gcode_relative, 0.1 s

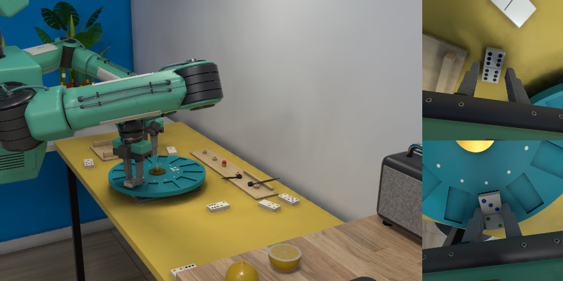R 400 -56 822, 1 -1 -100, 49 -87 1, 29. L 559 222 793, -1 0 -100, 26 -97 0, 41. Base. Camera -94 -1458 1461, 44 83 -33, 88 -47 0

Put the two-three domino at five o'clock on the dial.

T1 G91 G1 X-0.2 Y-0.6 Z-2.0 A0.0 B0.0 C0.0 S15.5
T2 G91 G1 X0.0 Y-0.3 Z-5.4
